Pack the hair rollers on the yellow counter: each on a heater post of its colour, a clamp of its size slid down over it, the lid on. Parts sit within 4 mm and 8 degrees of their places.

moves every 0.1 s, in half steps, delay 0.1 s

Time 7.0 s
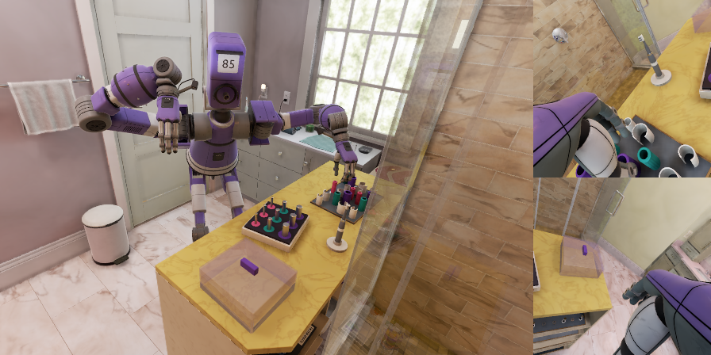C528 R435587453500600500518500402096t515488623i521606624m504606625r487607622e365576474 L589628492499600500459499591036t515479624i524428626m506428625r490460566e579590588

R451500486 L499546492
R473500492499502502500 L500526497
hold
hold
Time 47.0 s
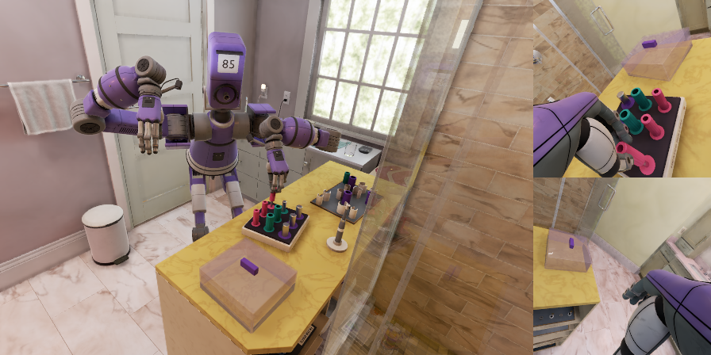C528 R424587450500600500516500401096t515488623i521606624m504606625r487607622e358581480 L520630465500600500463500593012t515467624i524441625m506438625r490457556e577600521

L500534500t500497499i500501500m500502499
L500528500t500501500i500500499m500499500
L500518500t499501500i500499500m500498500
Lt499501500i500498500m500498500
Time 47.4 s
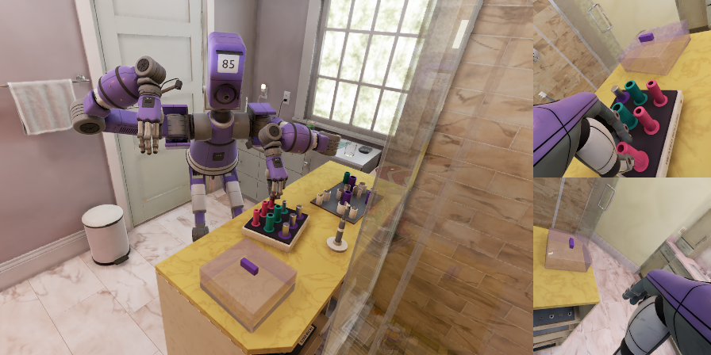C528 R424587450500600500516500401096t515488623i521606624m504606625r487607622e358581480 L520637465500600500463500593015t515469624i524440625m507437625r490457556e577604521

Lt499502500i500497500m500497500
Lt500506500i500494500m500495500r500501502
Lt500507500i500493500r500501505
Lt500504500m500497500r500503506
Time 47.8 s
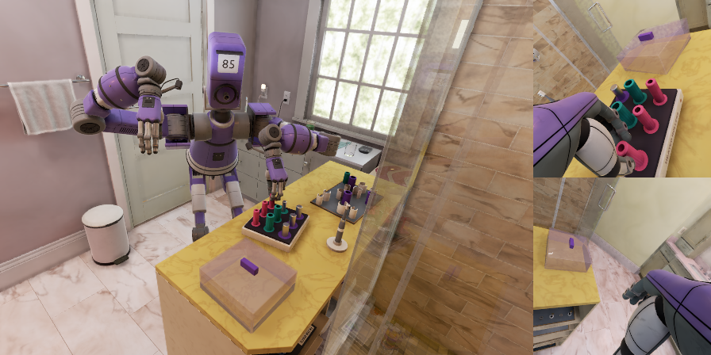C528 R424587450500600500516500401096t515488623i521606624m504606625r487607622e358581480 L520637465500600500463500593026t515474624i524434625m507432625r490458558e577604522

Lr500502506
Lr500501505
L500498500r500500504
L500482500
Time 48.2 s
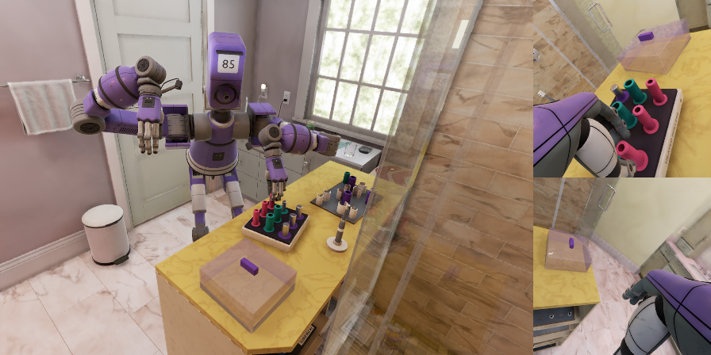C528 R424587450500600500516500401096t515488623i521606624m504606625r487607622e358581480 L520637465500600500463500593029t514475624i524432625m507431625r490460565e577604522

L502462501t501502500i500497500m500498500
L513436503500498500500t501507500i500493500m500493500e503462505
L529424509500494500500
L559440520500486500500
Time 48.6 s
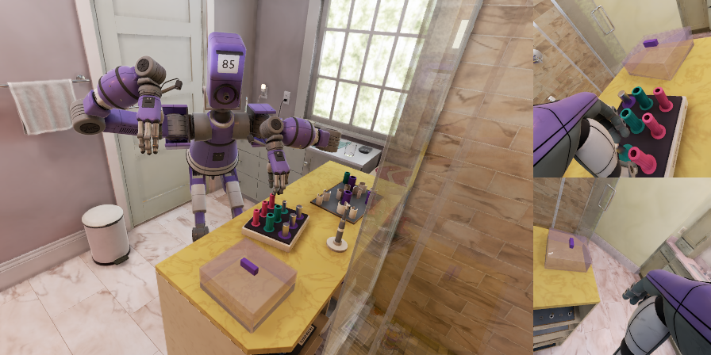C528 R424587450500600500516500401096t515488623i521606624m504606625r487607622e358581480 L522625466500600500461500592040t515481624i524426625m507426625r490460566e578598523

L588470529500480500500
L604498535500476500500
L607510535500476500500
L606514537501476498500
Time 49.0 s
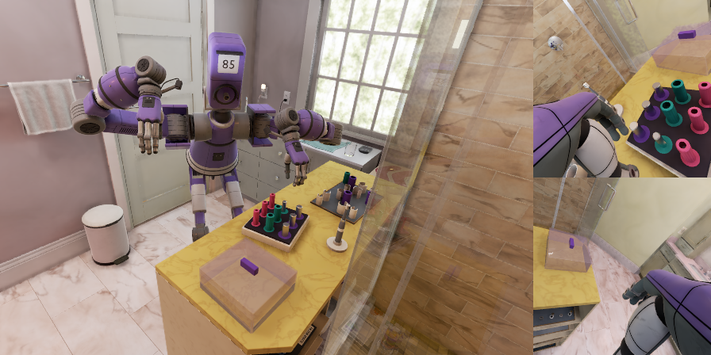C528 R424587450500600500516500401096t515488623i521606624m504606625r487607622e358581480 L542622472500600500447500585043t515482624i524425625m507424625r490460566e584598541

L609514536501476498500
L607514535500476500500
L607516535500476500500
L604516535500476500500
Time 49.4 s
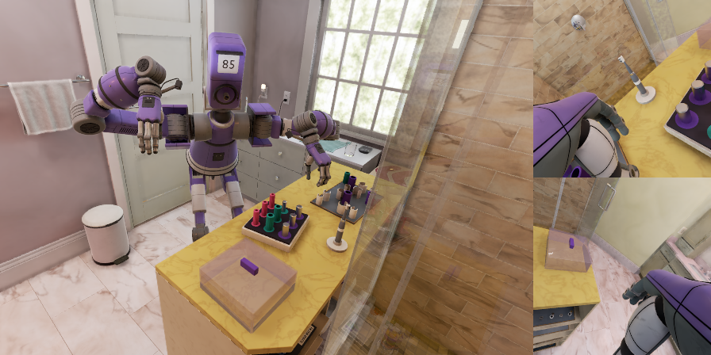C528 R424587450500600500516500401096t515488623i521606624m504606625r487607622e358581480 L565626480499600500434500575043t515482624i524425625m507424625r490460566e586600561

L606514537500476500500
L604516535500476497500
L604520535500476497500
L594528532500478500500
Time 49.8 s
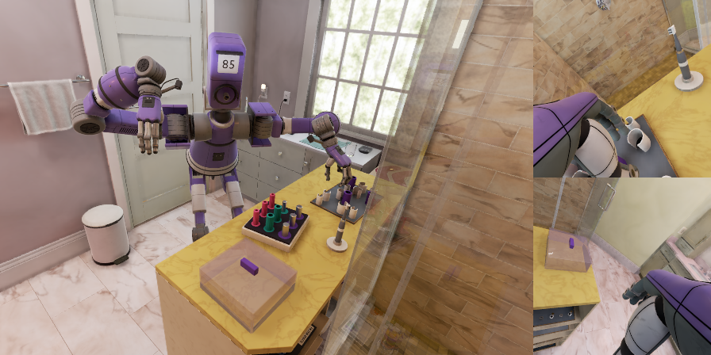C528 R424587450500600500516500401096t515488623i521606624m504606625r487607622e358581480 L587629487500600500422500562043t515482624i524425625m507424625r490460566e584599575

L584536528500480500500
L559540520500486500500
L531536511
L512524505
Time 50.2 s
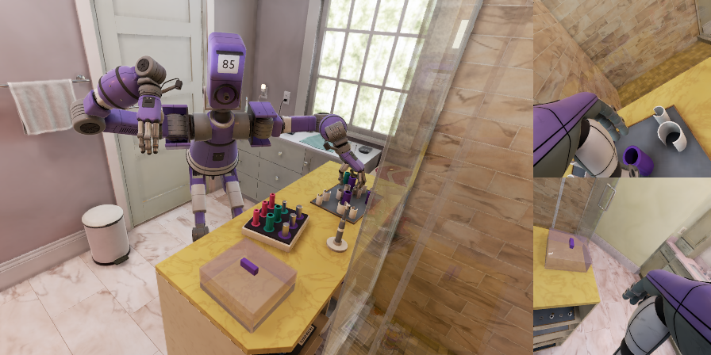C528 R424587450500600500516500401096t515488623i521606624m504606625r487607622e358581480 L600637492499600500416499554043t515482624i524425625m507424625r490460566e582598581

L502510501500498497500
hold
L498500499500500500500
hold
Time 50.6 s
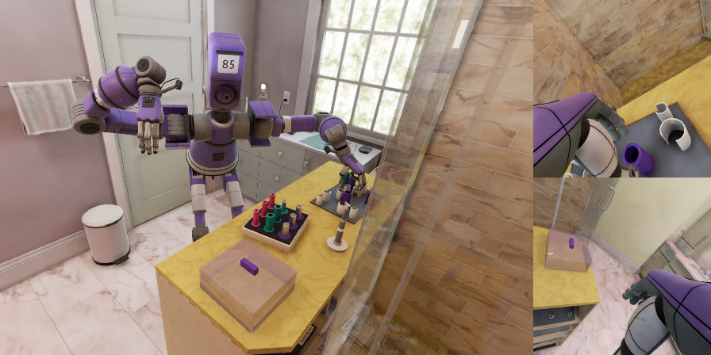C528 R424587450500600500516500401096t515488623i521606624m504606625r487607622e358581480 L600638492500600500415500553043t515482624i524425625m507424625r490460566e582598581

hold
L501512498
L501526498t500496500i500502500m500503500
L500534500t500490500i500507500m500508500
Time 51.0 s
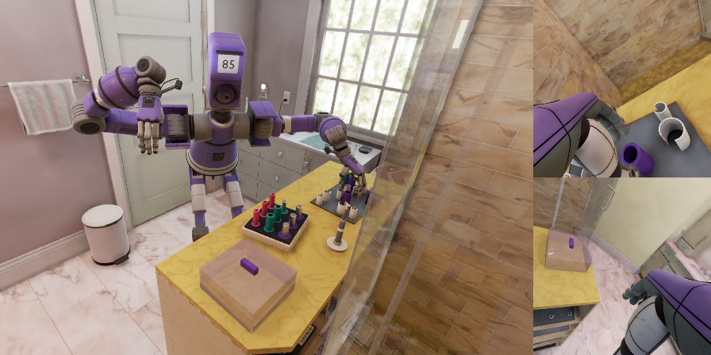C528 R424587450500600500516500401096t515488623i521606624m504606625r487607622e358581480 L600640492500600500416500554042t515481624i524425625m507425625r490460566e582598581

L500530500t500488500i500511500m500512500
L500518500t500498499i499500500m500501499
Lt500494499i499501500m500502499r500500499
Lt501489497i499502499m500503498r500500497
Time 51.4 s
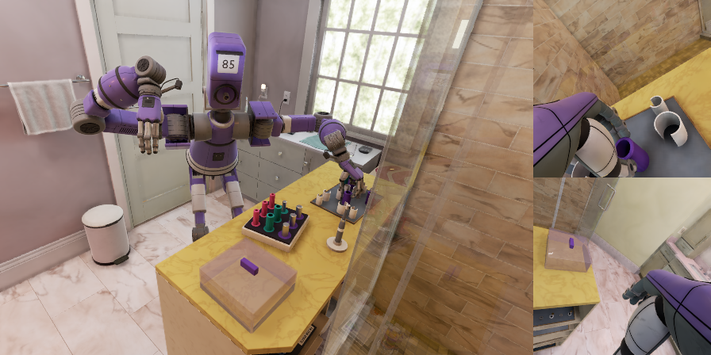C528 R424587450500600500516500401096t515488623i521606624m504606625r487607622e358581480 L600644492500600500416500554030t515475624i524430625m507431625r490460566e582598581

Li500505499
Li500506499m499505499r500500497
L500498500t500491498r500500497
L498480499
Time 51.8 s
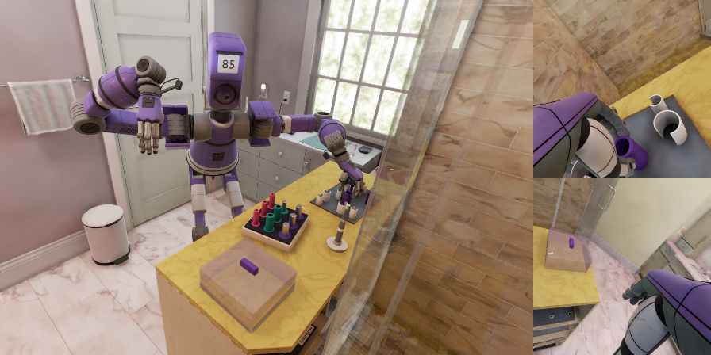C528 R424587450500600500516500401096t515488623i521606624m504606625r487607622e358581480 L600644492500600500416500554026t516472624i524431625m506432625r490460562e582598581

L494458492i499505499r500500497
L474438475500502500500
L454430455500504500500r500499497
L435440438500506500500e518510415
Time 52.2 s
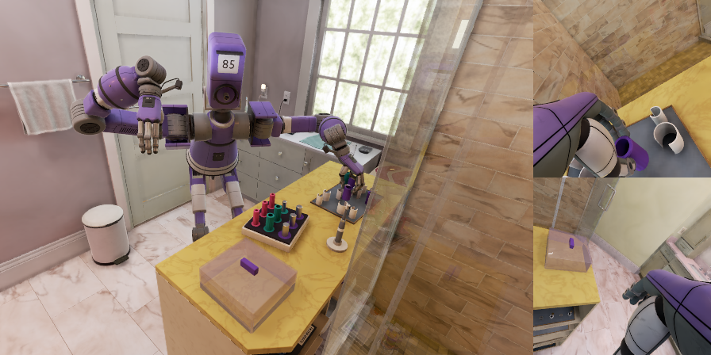C528 R424587450500600500516500401096t515488623i521606624m504606625r487607622e358581480 L595633487500600500416500555027t515473624i524431625m506432625r490460558e584599575

L426456427500506500500e516506403
L418472421500506500500r500499499e510500394
L415482418500508500500
L414486419500508500500
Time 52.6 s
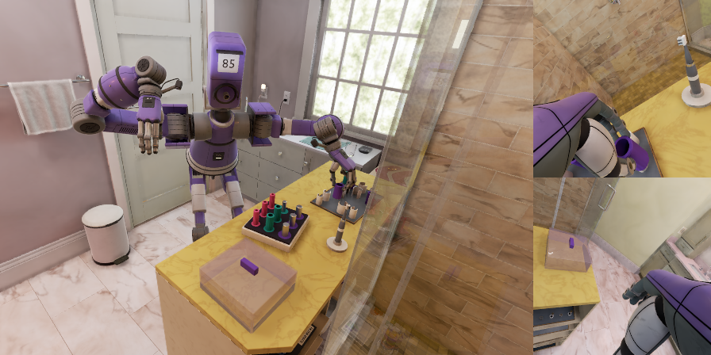C528 R424587450500600500516500401096t515488623i521606624m504606625r487607622e358581480 L579626471500600500419500559027t515473624i524431625m506432625r490458557e586600553

L415488421500508500500r500499499
L416488419500506500500
L413488417500508500500e467494389
L414488419500508500500e459484395
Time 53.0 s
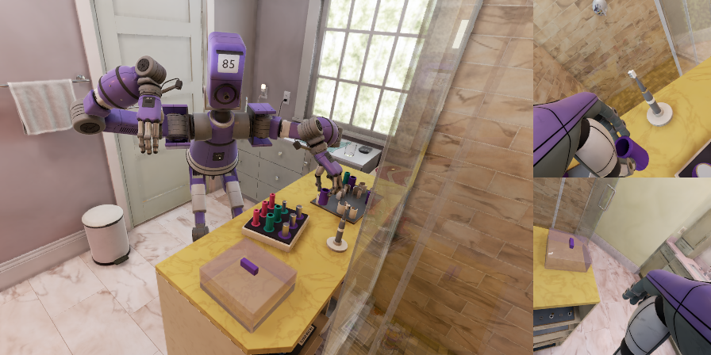C528 R424587450500600500516500401096t515488623i521606624m504606625r487607622e358580480 L561624454500600500422500563027t515473624i524431625m506432625r490457556e581600530

L415488421498508499500
L414488419497508500500e448478410
L418490421499506502500e445468420
L423490425500506500500
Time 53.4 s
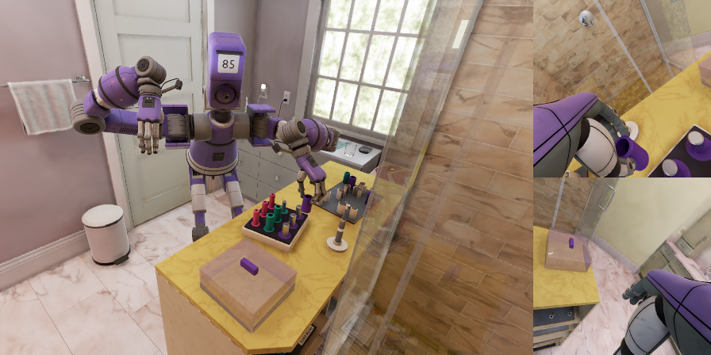C528 R424587450500600500516500401096t515488623i521606624m504606625r487607622e358580480 L543622437500600500426500567027t515473624i524431625m506432625r490457556e570595511

L424494429500506500500
L443504447500506500500
L462508464
L483506483497502500500
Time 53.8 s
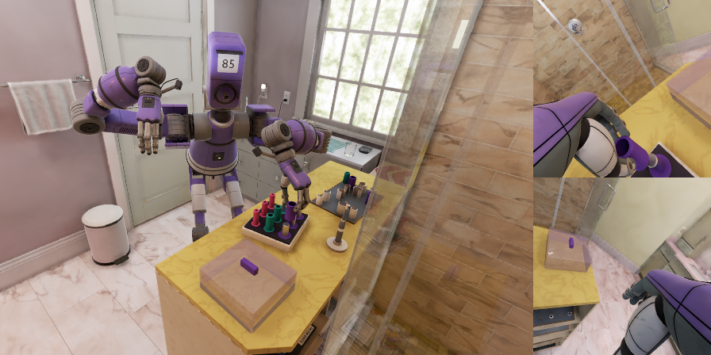C528 R424587450500600500516500401096t515488623i521606624m504606625r487607622e358580480 L531621426500600501428499569027t515473624i524431625m506432625r490457556e561593501

hold
L500500500
hold
hold
L500510503
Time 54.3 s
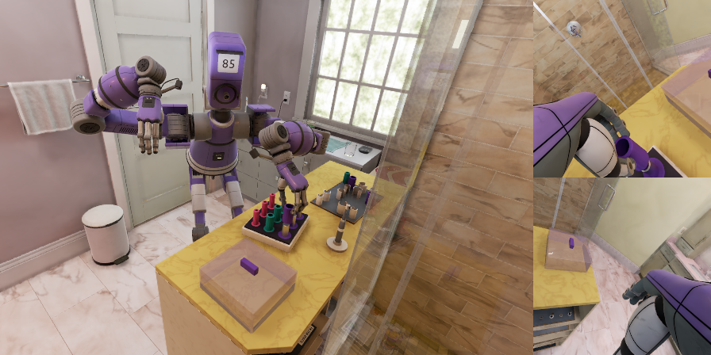C528 R424587450500600500516500401096t515488623i521606624m504606625r487607622e358580480 L530622425500600500428500570027t515473624i524431625m506432625r490457556e559594499

L499518504
L499524504
L499524502
L500526500
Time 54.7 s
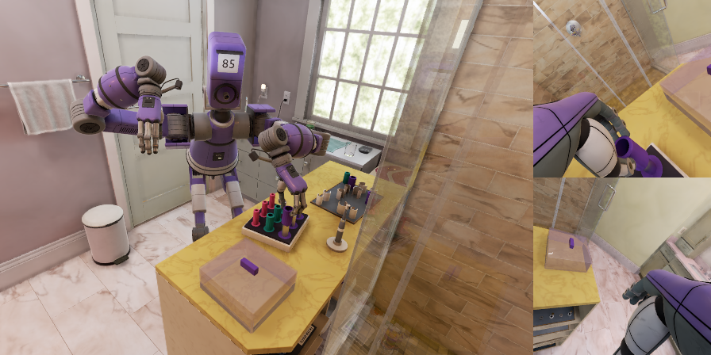C528 R424587450500600500516500401096t515488623i521606624m504606625r487607622e358580480 L530626426500600500428500570027t515473624i524431625m506432625r490457556e560596499

L500528500e505508504
L500534500
L500536500t500493499i499504499m501503499
L500534500t500498500i500501500m500501500
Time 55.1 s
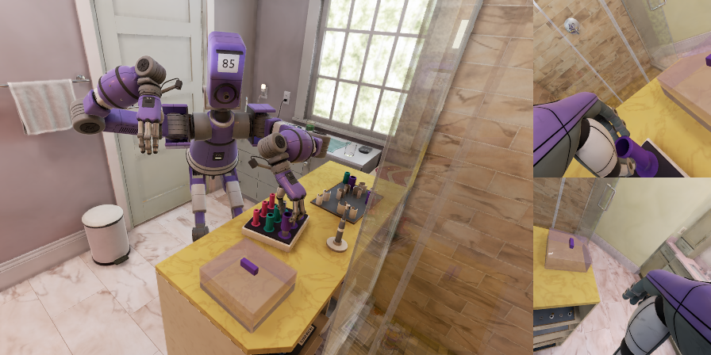C528 R424587450500600500516500401096t515488623i521606624m504606625r487607622e358580480 L530632426500600500428500570027t515473624i524431625m506432625r490457556e560599500

L500528500t500501500i500499500m500499500
L500518500i500498500
Lt500501500i500498500m500498500
Lt500502500i500497500m500497500
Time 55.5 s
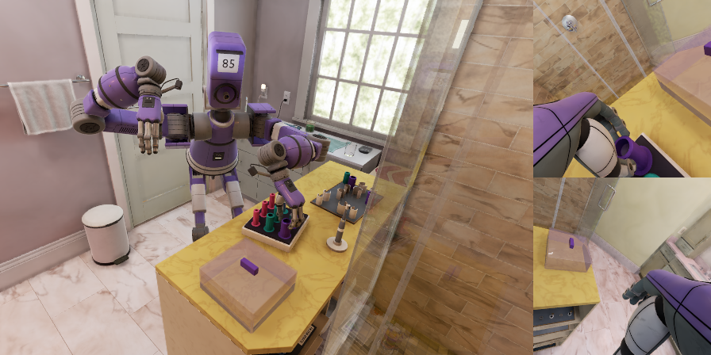C528 R424587450500600500516500401096t515488623i521606624m504606625r487607622e358580480 L530637426500600500428500570030t515474624i524429625m506431625r490457556e561601500

L500500500t500506500i500495500m500495500r500501502
Lt500506500i500497500r500501505
Lt500505500i500498500m500497500r500501505
L500498500r500501506
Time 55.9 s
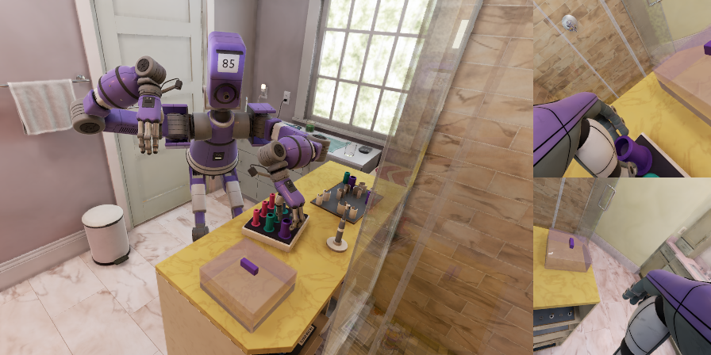C528 R424587450500600500516500401096t515488623i521606624m504606625r487607622e358580480 L530637426500600500428500570039t515479624i524425625m506426625r490458558e561601500

L500482500r500501505
L502462501r500501504
L508436509
L520422520e512458513
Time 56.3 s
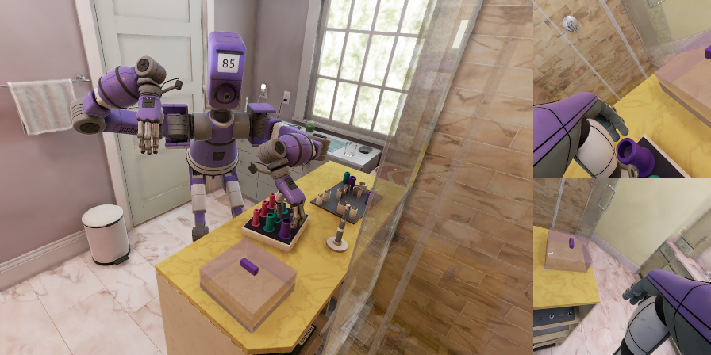C528 R424587450500600500516500401096t515488623i521606624m504606625r487607622e358580480 L530632426500600500428500570042t515481624i524425625m506425625r490460565e561598500

L544438544e537466540
L565466565
L579490577500502500500
L581506581
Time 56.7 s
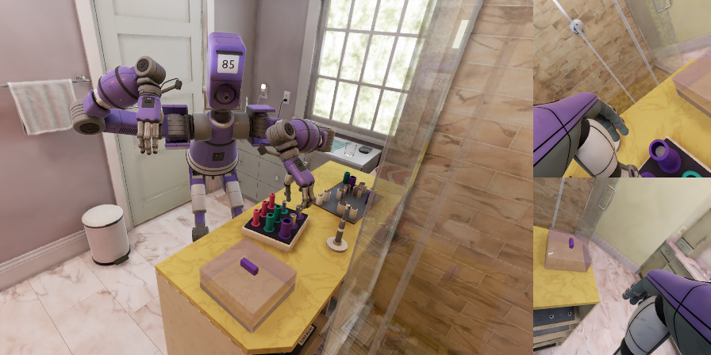C528 R424587450500600500516500401096t515488623i521606624m504606625r487607622e358581480 L540621436500600499428501570042t515481624i524425625m506425625r490460565e571594512

L582510579
L583510578503502500500
L582510574e541506602
L583510572e534504607
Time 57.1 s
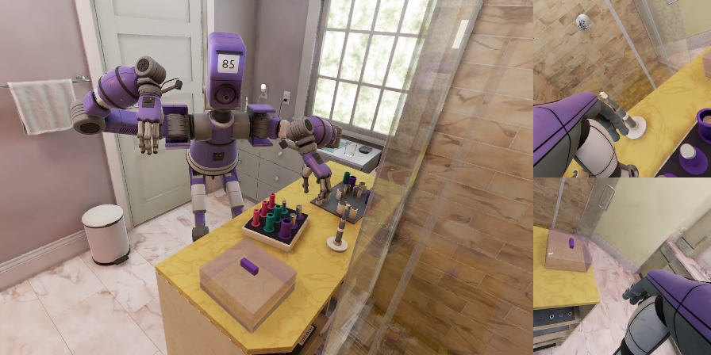C528 R424587450500600500516500401096t515488623i521606624m504606625r487607622e358581480 L557623452500600499430500571042t515481624i524425625m506425625r490460566e582597532

L587510571e526504607
L591512569
L591510563500502500500
L591510560
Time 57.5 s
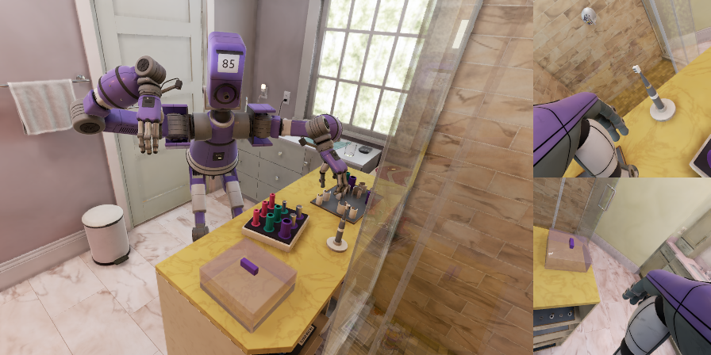C528 R424587450500600500516500401096t515488623i521606624m504606625r487607622e358580480 L575625467500600500430500571042t515481624i524425625m506425625r490460566e586598554

L596510560500502500500
L599510557
L599510551
L600512550
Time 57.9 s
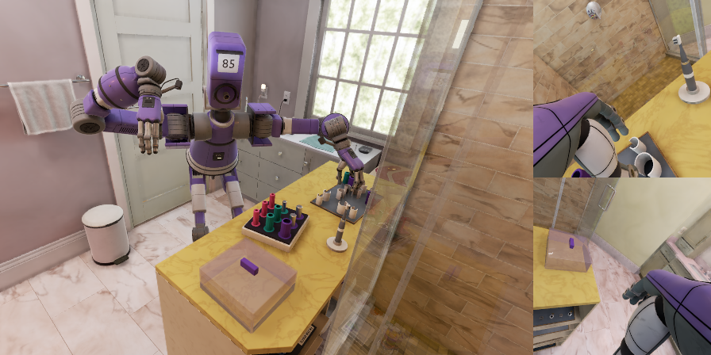C528 R424587450500600500516500401096t515488623i521606624m504606625r487607622e358580480 L595627479500600500431500572042t515481624i524425625m506425625r490460566e585599571

L598512549500502500500
L600516547
L594524545
L582534540e496504520
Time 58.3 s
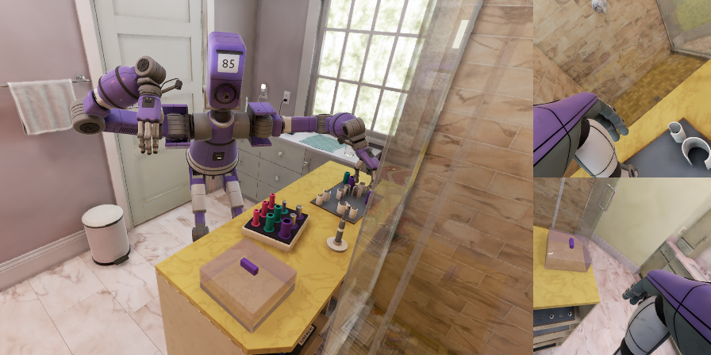C528 R424587450500600500516500401096t515488623i521606624m504606625r487607622e358580480 L616630489499600500432500573042t515481624i524425625m506425625r490460566e583598579

L554536526e498506514
L529534515e498504509
L512522505e499502504
hold
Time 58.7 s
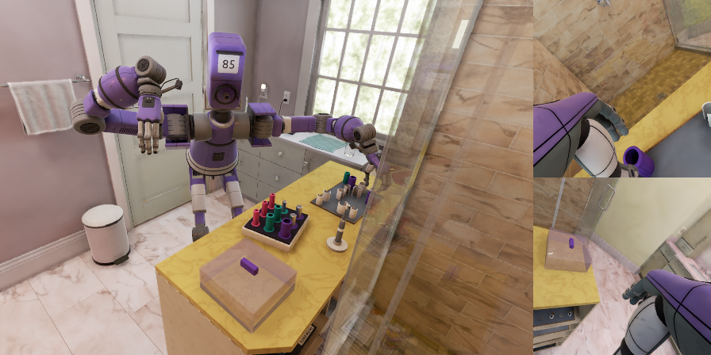C528 R424587450500600500516500401096t515488623i521606624m504606625r487607622e358581480 L626637494499600500432500573042t515481624i524425625m506425625r490460566e582599581

hold
hold
hold
L498514499
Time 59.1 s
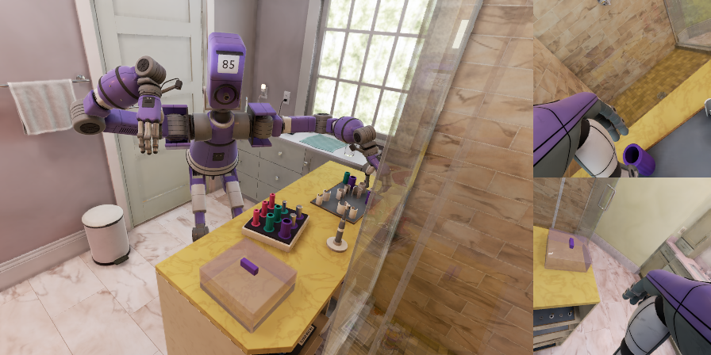C528 R424587450500600500516500401096t515488623i521606624m504606625r487607622e358581480 L626638494500600500432500573042t515481624i524425625m506425625r490460566e582599581

L498530499t500497500i500503500m500502500
L500536500t500492500i500508500m500508500
L500532500t500494500i500506500m500506500
L500518500500502500500t500495499i500502499m500502499
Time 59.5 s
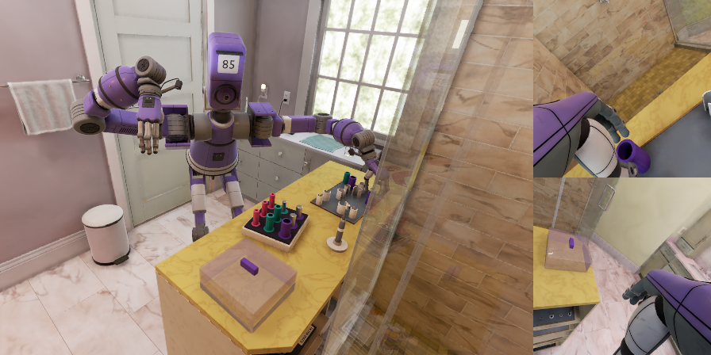C528 R424587450500600500516500401096t515488623i521606624m504606625r487607622e358581480 L626644493500600500432500573030t515476624i524431625m506431625r490460566e582599581

Lt501491498i499503499m500503499r500500497
L500502500500500500500t501489498i499504499m500505499
Lr500500497
Li500505499r500500497
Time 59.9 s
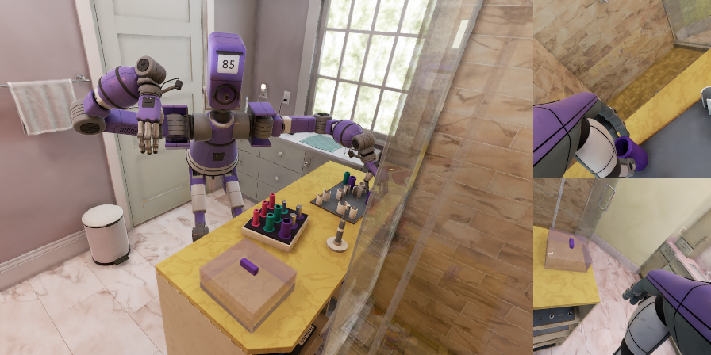C528 R424587450500600500516500401096t515488623i521606624m504606625r487607622e358581480 L626645493500600500432500573027t515473624i523432625m506431625r490460563e582599581

L500498500m500506498
L498482499t500491498r500500497
L491460495r500499497
L472440484
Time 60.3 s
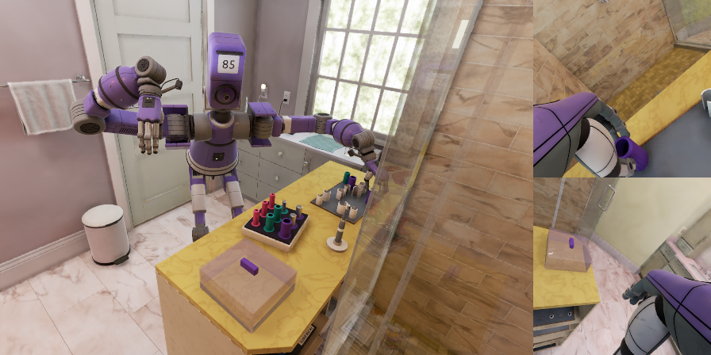C528 R424587450500600500516500401096t515488623i521606624m504606625r487607622e358581480 L625641493500600500432500573026t515473624i524432625m506431625r490459559e582599581

L450432469
L429440454m500505499r500499498
L414456446
L407472443
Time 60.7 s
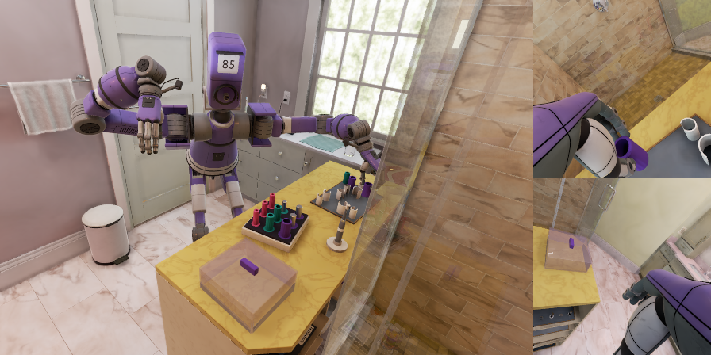C528 R424587450500600500516500401096t515488623i521606624m504606625r487607622e358581480 L612629485500600500432500573027t515473624i524432625m506431625r490458556e584599575

L405482441
L402488439e511500435
L402490439e509494431
L405490441
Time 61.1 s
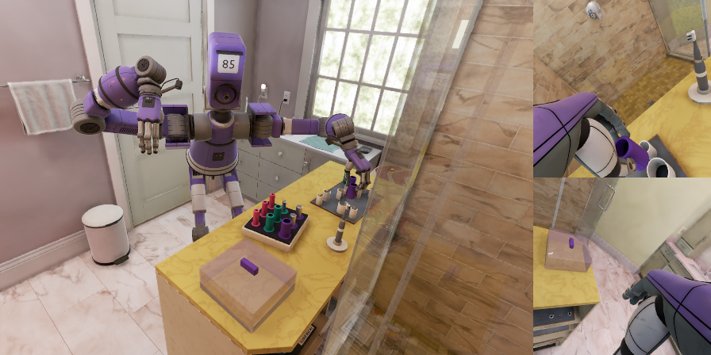C528 R424587450500600500516500401096t515488623i521606624m504606625r487607622e358580480 L592626472500600500432500573027t515473624i524432625m506431625r490458556e586599563

L401488440500502500500
L401490440
L404490440
L404488440
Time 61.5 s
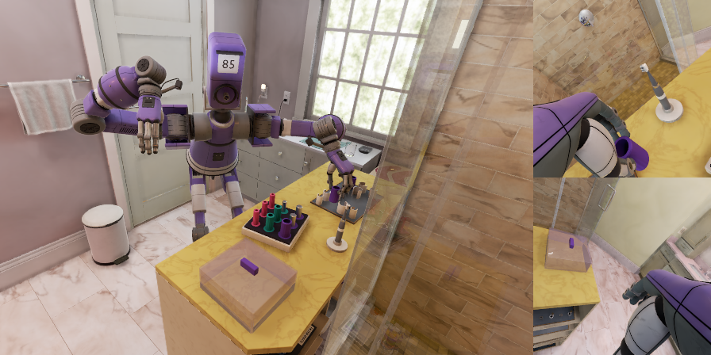C528 R424587450500600500516500401096t515488623i521606624m504606625r487607622e358581480 L572624460500600500432500574027t515473624i524432625m506431625r490458556e585598544

L404488440e473484400
L405490441
L404490443
L408494444
